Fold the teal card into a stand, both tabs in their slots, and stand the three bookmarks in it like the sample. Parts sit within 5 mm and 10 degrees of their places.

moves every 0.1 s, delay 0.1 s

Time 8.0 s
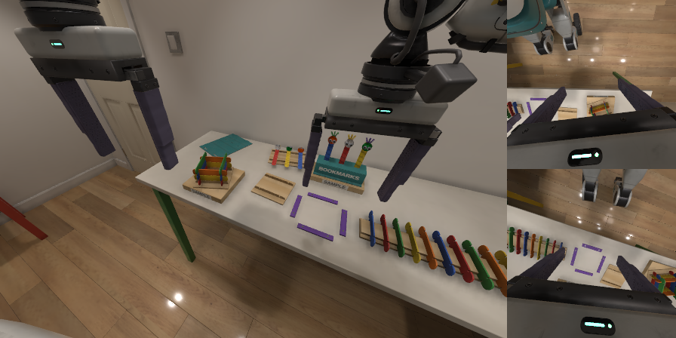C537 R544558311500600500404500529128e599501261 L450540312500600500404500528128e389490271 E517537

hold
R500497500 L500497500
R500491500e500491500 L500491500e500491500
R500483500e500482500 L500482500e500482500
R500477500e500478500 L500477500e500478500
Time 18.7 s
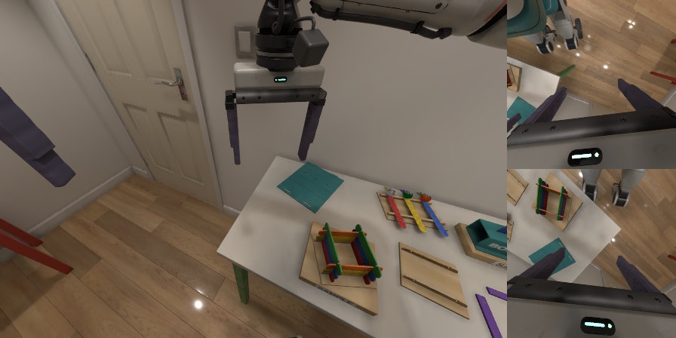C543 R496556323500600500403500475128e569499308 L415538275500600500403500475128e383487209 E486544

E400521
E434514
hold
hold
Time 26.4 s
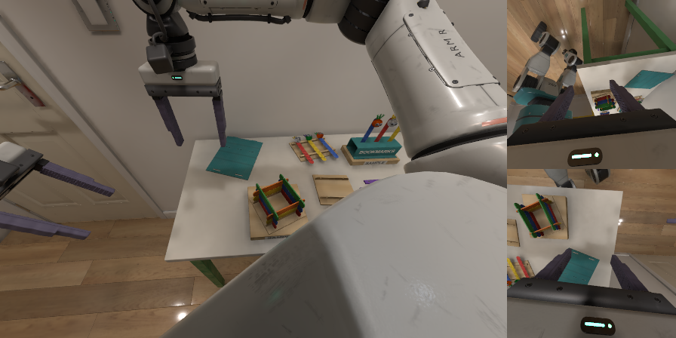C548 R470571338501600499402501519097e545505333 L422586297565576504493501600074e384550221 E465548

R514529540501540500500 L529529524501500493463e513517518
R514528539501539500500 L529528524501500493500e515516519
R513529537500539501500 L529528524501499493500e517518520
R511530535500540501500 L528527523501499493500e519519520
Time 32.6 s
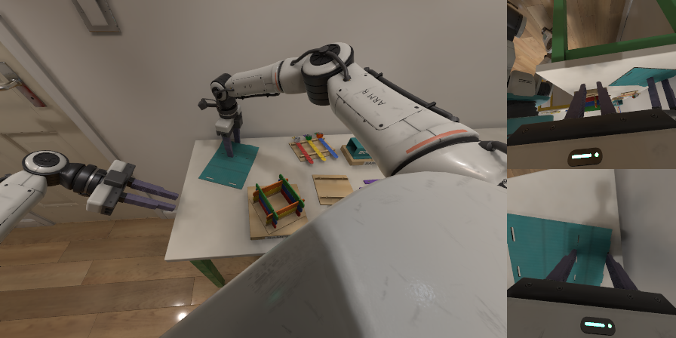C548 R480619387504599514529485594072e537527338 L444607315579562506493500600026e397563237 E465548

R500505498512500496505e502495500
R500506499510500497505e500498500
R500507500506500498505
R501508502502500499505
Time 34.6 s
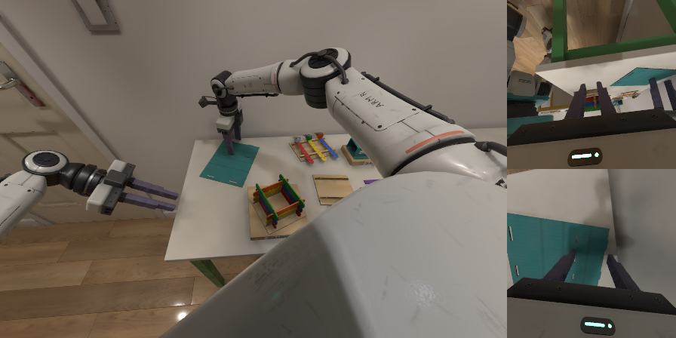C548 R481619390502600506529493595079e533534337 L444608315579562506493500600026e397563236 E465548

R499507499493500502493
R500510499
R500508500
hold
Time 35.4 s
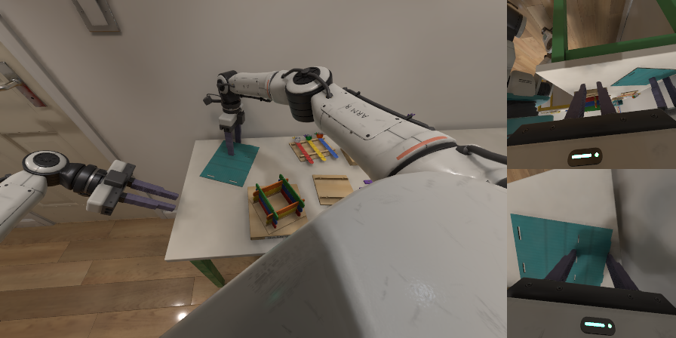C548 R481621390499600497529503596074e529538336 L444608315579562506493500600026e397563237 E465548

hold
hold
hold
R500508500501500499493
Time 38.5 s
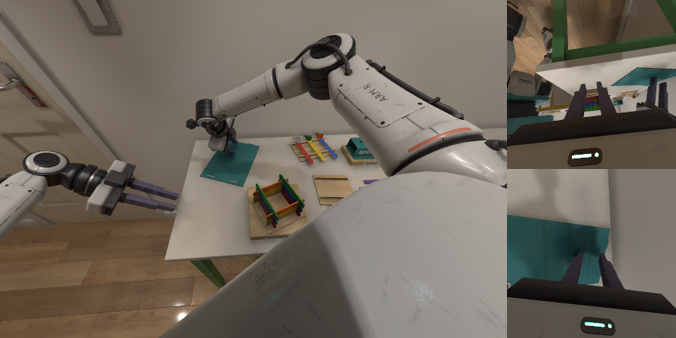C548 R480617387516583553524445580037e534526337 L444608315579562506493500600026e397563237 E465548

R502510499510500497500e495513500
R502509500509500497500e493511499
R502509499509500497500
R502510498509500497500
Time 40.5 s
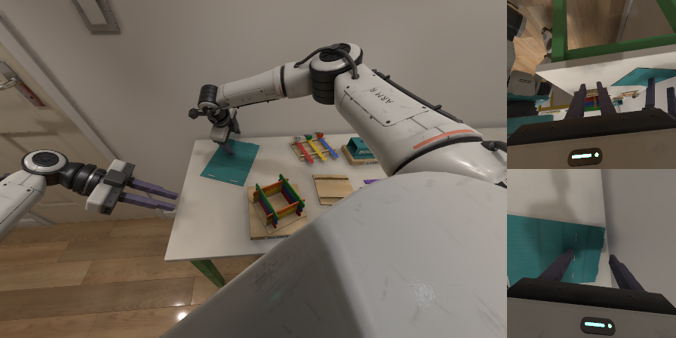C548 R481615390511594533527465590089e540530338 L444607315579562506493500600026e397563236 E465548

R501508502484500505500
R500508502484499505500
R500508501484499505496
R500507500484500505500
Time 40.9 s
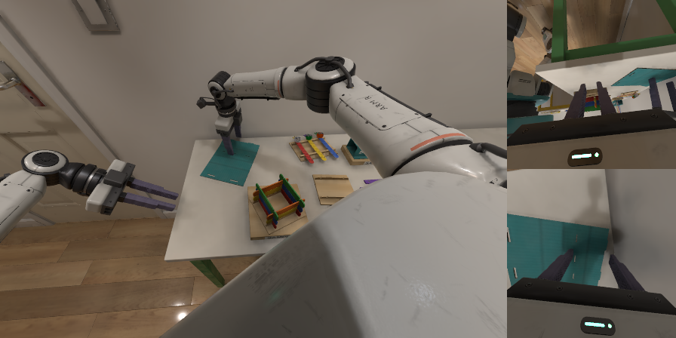C548 R481618391504599512528488595089e537536338 L444607315578562506493500600026e397563236 E465548

R500506499486500504495
R500508499492500503500
R500509500
R501506501500500500495
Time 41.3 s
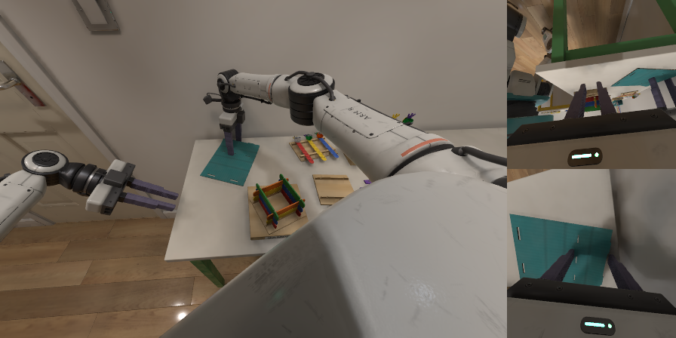C548 R481620390499600497529503596084e530541336 L444607315578562506493500600026e397563236 E465548

hold
R501506501501500499495
hold
R501506501501500499495
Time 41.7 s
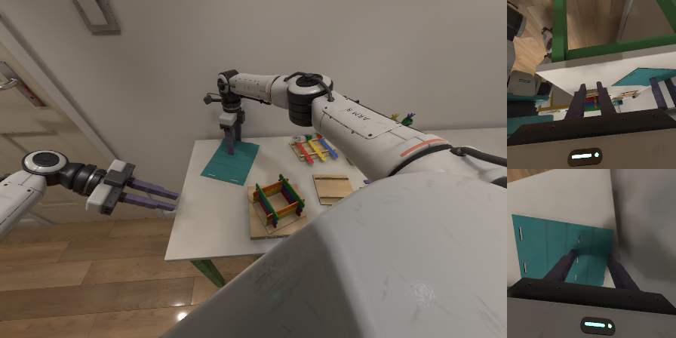C548 R481620390499600497529503596077e530541336 L444607315579562506493500600026e397563236 E465548

hold
R501506501501500499495
hold
R501506500501500499495
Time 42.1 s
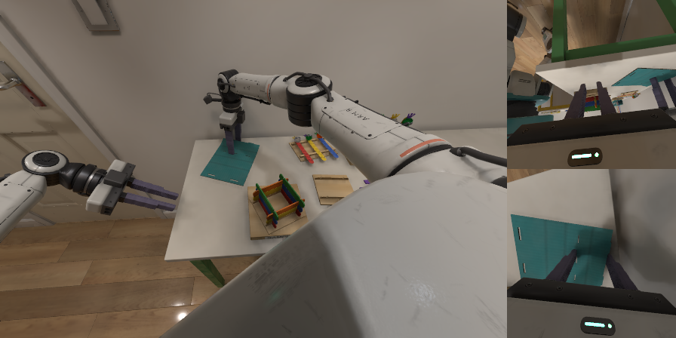C548 R481620391499600497529503596070e529541336 L444607315579562506493500600026e397563236 E465548

hold
R500506500501500500495
hold
hold
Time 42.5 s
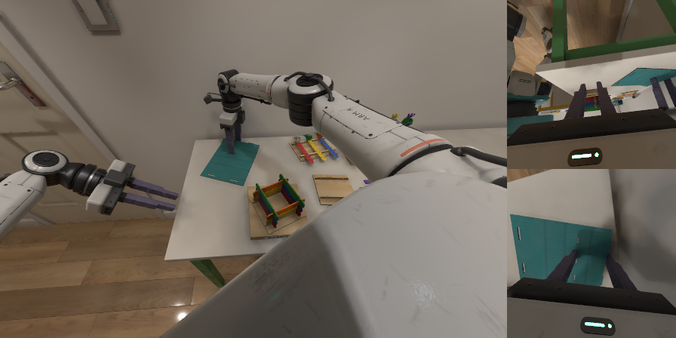C548 R481620391499600498529503596070e530541336 L444607315579562506493500600026e397563236 E465548

R500506500501500499500
R501505500502499498500
R501506500504499498500
R501508500504500498500
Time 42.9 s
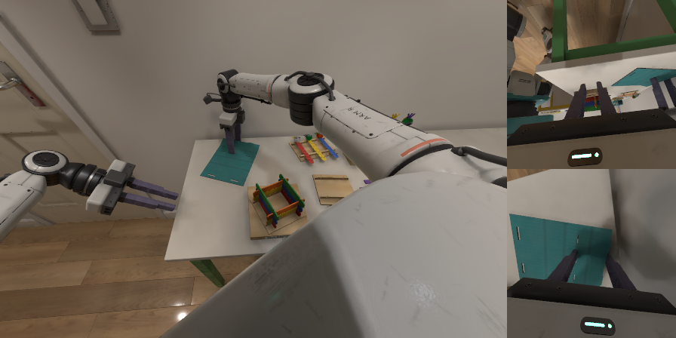C548 R481620391500600500528500596068e531540337 L444607315579562506493500600026e397563237 E465548

R501508499505500498495
R501507499507500497500
R501506498509500497500
R501506498511500496500
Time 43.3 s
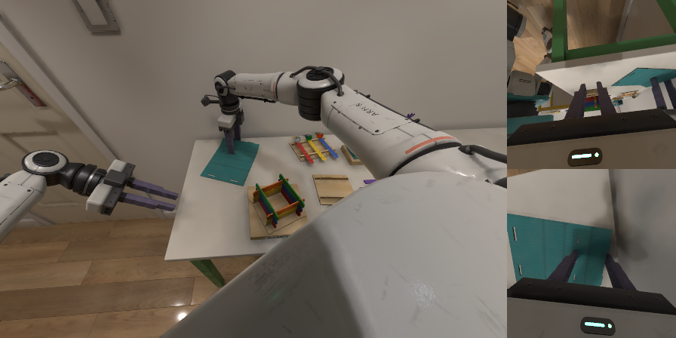C548 R481619391502600509528491596067e536537338 L444607315579562506493500600026e397563237 E465548

R500506497511500496500
R500506497511500496500
R500507496511500496495
R500507496510500496500
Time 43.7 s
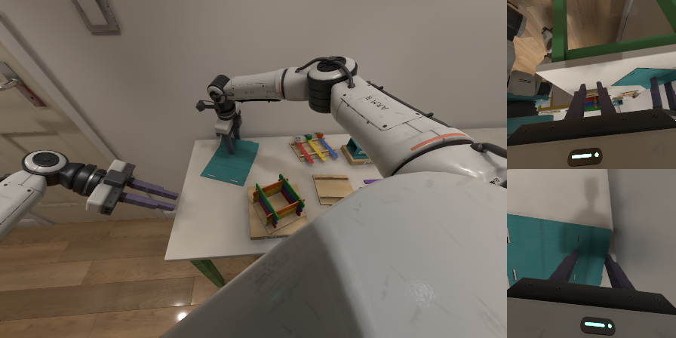C548 R481618390507597525527474593064e540534339 L444607315579562506493500600026e397563237 E465548

R500508496510500497495
R500508496510500497500
R500509496509500496495
R500510495508500496500
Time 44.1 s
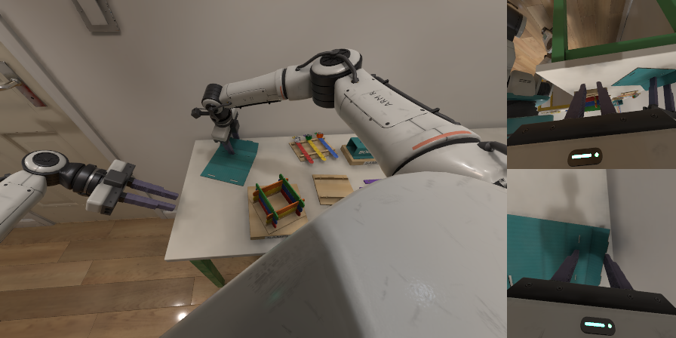C548 R480616389512591540526458587059e540531339 L444607315579562506493500600026e397563237 E465548

R500510495508500497495
R500511495508500497500
R500512495507500497495
R500512496506500498500
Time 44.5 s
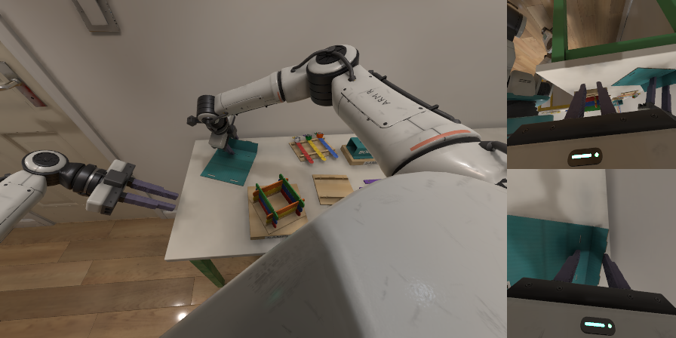C548 R480615388515585550524447582053e538530339 L444607315578562506493500600026e397563237 E465548

R500513497503500499495
hold
R501514498499500500495
hold
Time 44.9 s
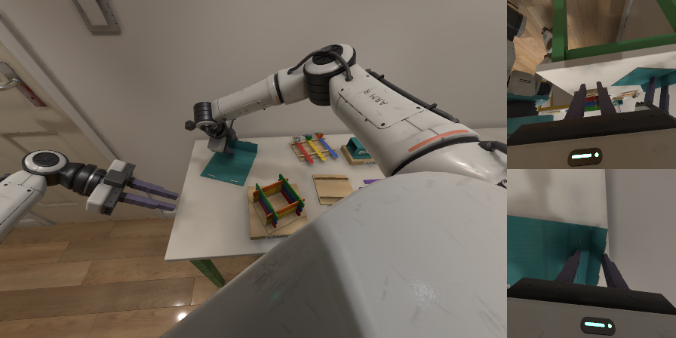C548 R480615388516583554524444579049e537530338 L444607315578562506493500600026e397563237 E465548

hold
R500502501500500500495
R500501502500500500495
R500501502500500500495
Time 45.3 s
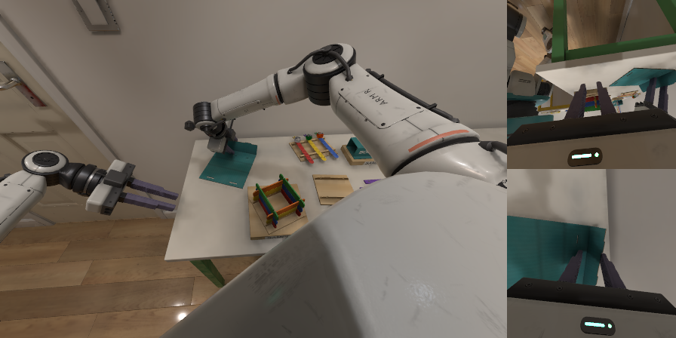C548 R480615387516583553524444580044e537530338 L444607315579562506493500600026e397563236 E465548

hold
hold
hold
hold
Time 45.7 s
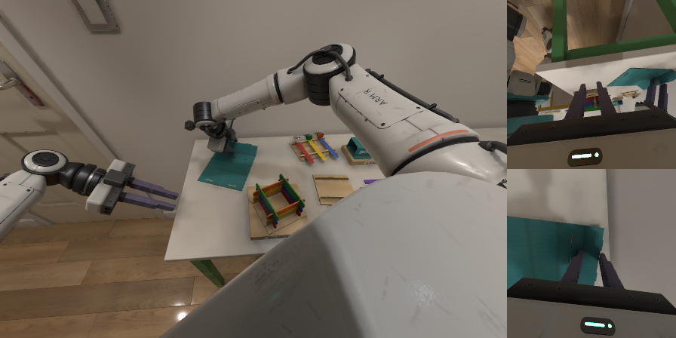C548 R480616387516583553524444580039e537530338 L444607315579562506493500600026e397563236 E465548

R500497500494499502538
R500495500488499505500
R500498501485499506500
R500504502484499505500
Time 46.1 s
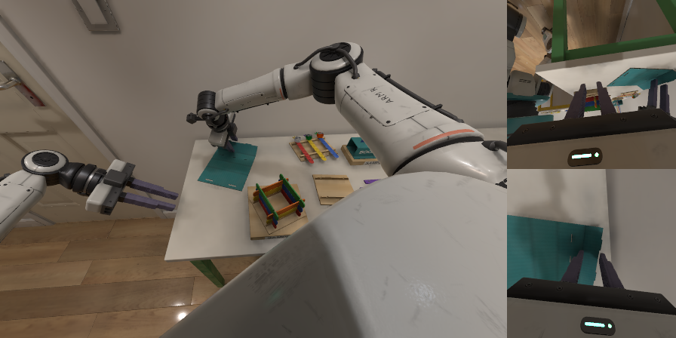C548 R480615388510592537525461589068e541530338 L444607315579562506493500600026e397563236 E465548

R500507502485500504500
R500508502485500504500
R500507501485500504500
R501507501485500504497
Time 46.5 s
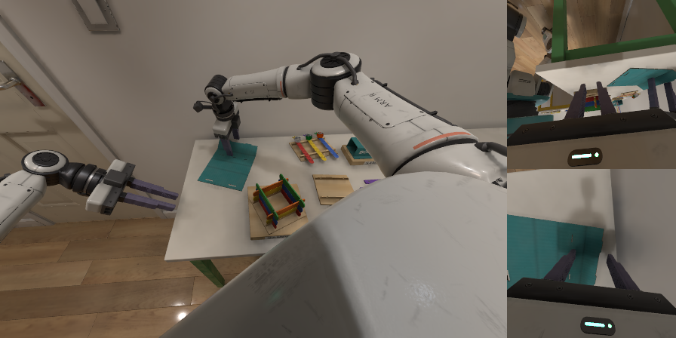C548 R480617388505598517527482595077e540534338 L444607315579562506493500600026e397563236 E465548

R500506500486500504500
R499505499487499504495
R499507499492499503500
R500509500498500501495
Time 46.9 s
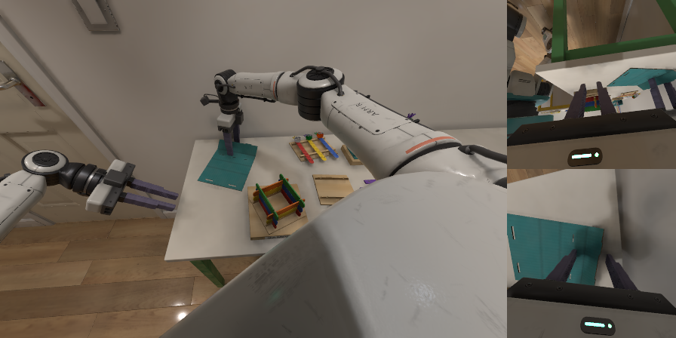C548 R480620388498600498527502596067e534540337 L444607315578562506493500600026e397563236 E465548

hold
R501506502501500499495
hold
R502506502501501500495
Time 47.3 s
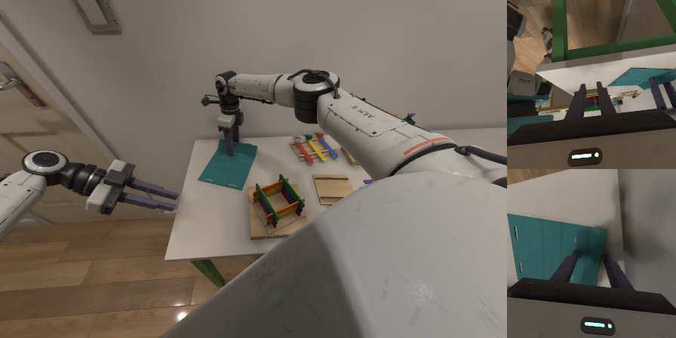C548 R480620388499600498527503596063e533540337 L444607315579562506493500600026e397563237 E465548

hold
R502505503502500499495
hold
hold
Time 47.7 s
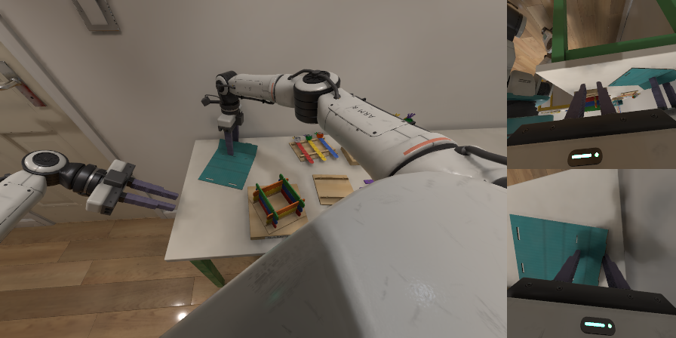C548 R480620387498600497527503596055e533540337 L444607315579562506493500600026e397563237 E465548

R501506502502500499495
R501507501
R501508500501500500495
hold
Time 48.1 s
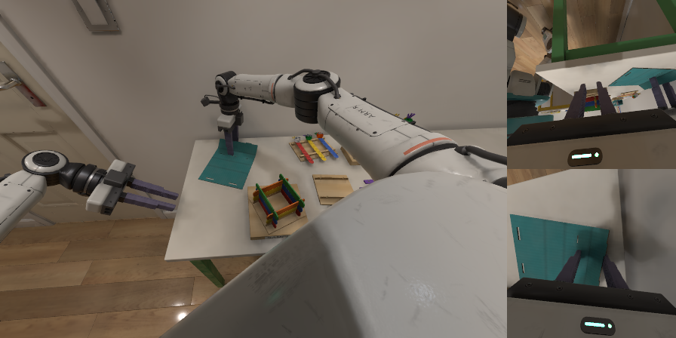C548 R479620387498600498527503596048e533540337 L444607315579562506493500600026e397563237 E465548

R501508502501500499495
hold
R502508502502500499495
hold
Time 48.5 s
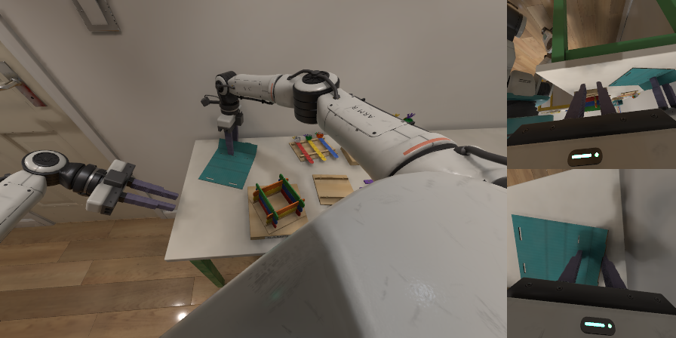C548 R479620387498600497527503596042e533540337 L444607315579562506493500600026e397563237 E465548

R502507503503500499495
R502506503504500499500
R502507504504500499495
R502507504505500498500
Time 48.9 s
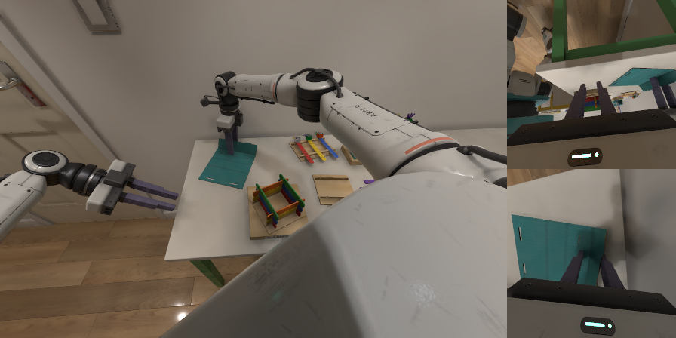C548 R479620387499600500527501596037e535539338 L444607315579562506493500600026e397563237 E465548

R502507504509500497495
R502506503512500496500
R502505503515500496495
R502505502517500495500
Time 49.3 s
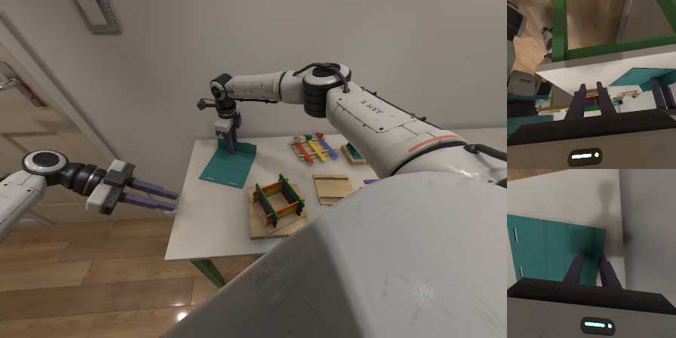C548 R479619387503599513526486595032e539536339 L444607315579562506493500600026e397563237 E465548

R502505502518500495495
R502505501518500495500
R502505501517500495494
R502506500516500495500
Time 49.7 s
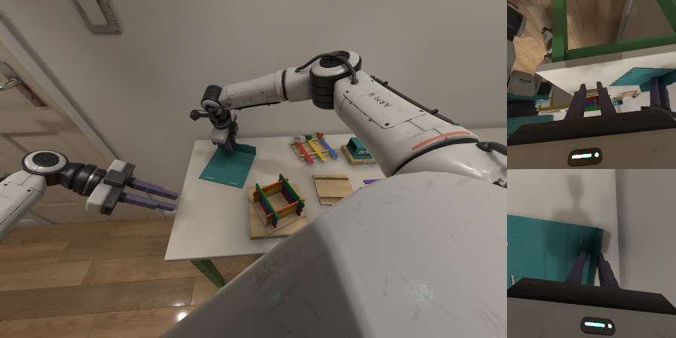C548 R479618386509592537525462589024e540532339 L444607315579562506493500600026e397563237 E465548

R502506500516500495500
R502506499515500495500
R502507499514500495500
R502507498514500496500
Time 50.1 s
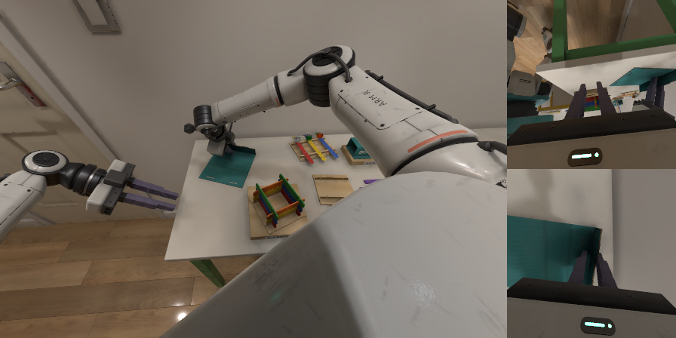C548 R478617385515581557522441578023e536531338 L444607315579562506493500600026e397563237 E465548

R502507498513500496500e485501496
R502508498511500496500
R502509498506500497500
R502509499502500499500
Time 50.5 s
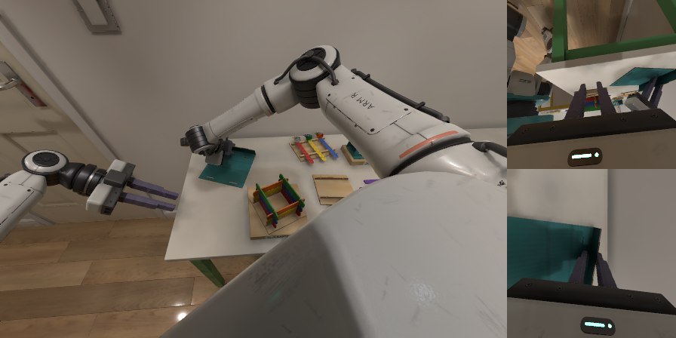C548 R478616385519569570519428566022e530531336 L444607315579562506493500600026e397563237 E465548

hold
hold
R503495502492500502540
R503483504485500504540
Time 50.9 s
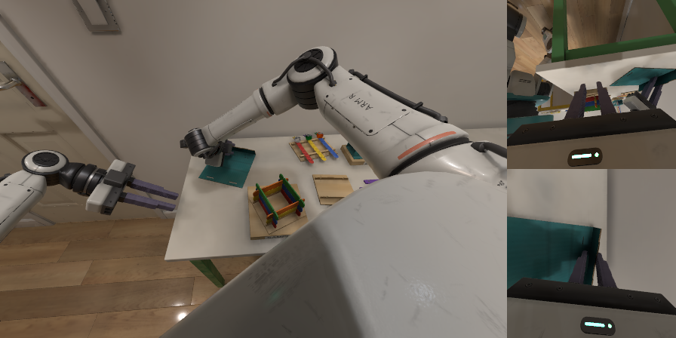C548 R479615385518572567520431569023e532529337 L444607315579562506493500600026e397563236 E465548

R502486505484500505540
R500498504483500505540
R500506504483500505540
R501508504483500505500
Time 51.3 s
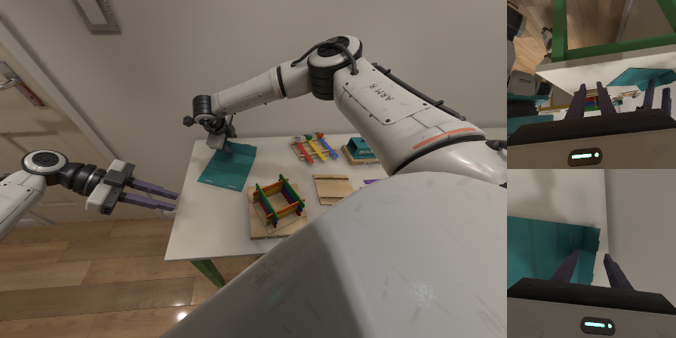C548 R479613386512588546524453585076e539528338 L444607315579562506493500600026e397563236 E465548

R501508503483500505500
R500508502483500505500
R500509502483499505500
R501509502483499505500
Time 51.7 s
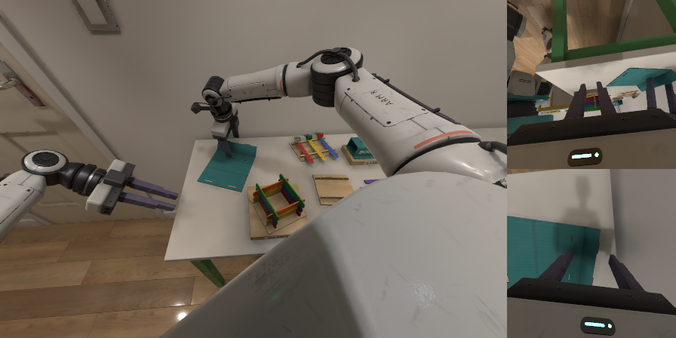C548 R479617388505598520527479594087e540533338 L444607315579562506493500600026e397563236 E465548

R501508501483500505500
R500507501484500504500
R500505501491500503500
R500502501498500501500
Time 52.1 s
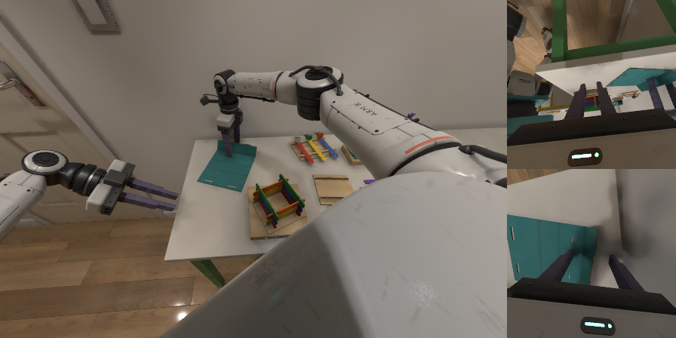C548 R479620387499600498527502596087e533539337 L444607315579562506493500600026e397563236 E465548

hold
R500500501500500500460
R500500500500500500460
R500500500500500500460
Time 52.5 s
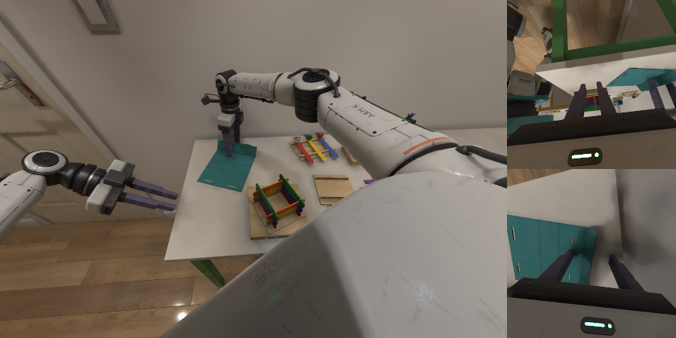C548 R480620388498600498527503596087e533539337 L444607315579562506493500600026e397563236 E465548

hold
R500500500500500500460
R500500500500500500460
R501500500500500500460
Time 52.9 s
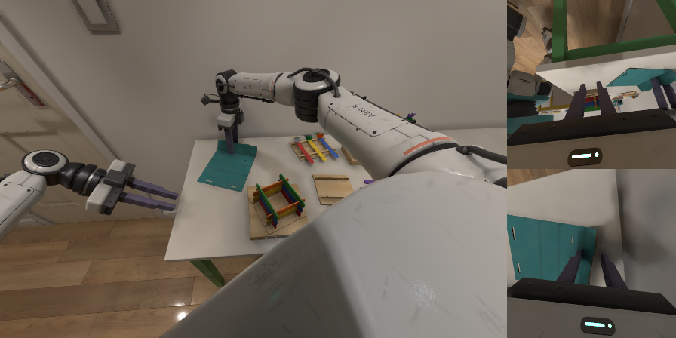C548 R480620388498600498527502596047e533539337 L444607315579562506493500600026e397563236 E465548

R500500500500500500460
R500500500500500500460
R500500500500500500469
hold
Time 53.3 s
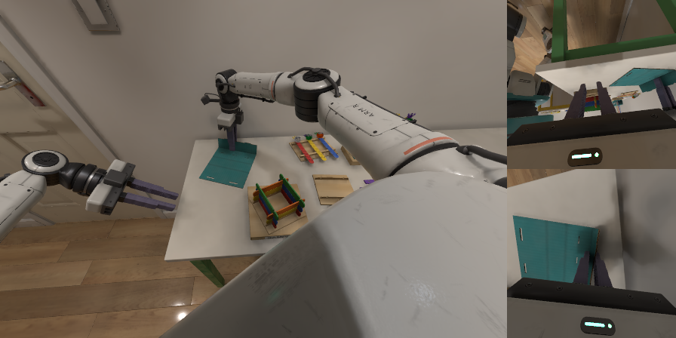C548 R480619388498600498527503596002e533539337 L444607315579562506493500600026e397563236 E465548

hold
hold
hold
R488500489505494498500
R476499477510488497500
